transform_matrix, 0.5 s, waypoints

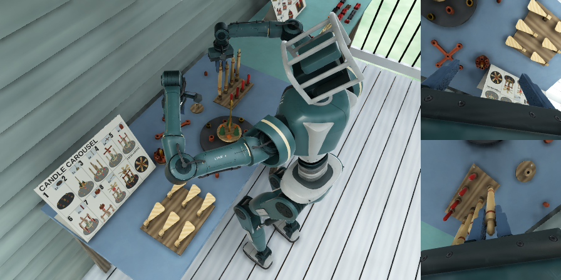R 567 -66 212, 0 0 -100, 42 91 0, 17. L 369 359 313, 0 0 -100, -50 87 1, 110. Base. Camera -324 835 1249, 46 -43 -78, -68 -73 0
right matrix: -0.906 0.424 0.000 0.567 0.424 0.906 0.000 -0.066 0.000 0.000 -1.000 0.212; gripper: 0.017
left matrix: -0.866 -0.501 -0.002 0.369 -0.501 0.866 0.005 0.359 -0.001 0.005 -1.000 0.313; gripper: 0.110
base: 0.000 0.000 0.000

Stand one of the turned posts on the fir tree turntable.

right matrix: -0.906 0.423 0.001 0.530 0.423 0.906 -0.001 0.034 -0.001 -0.001 -1.000 0.291; gripper: 0.000
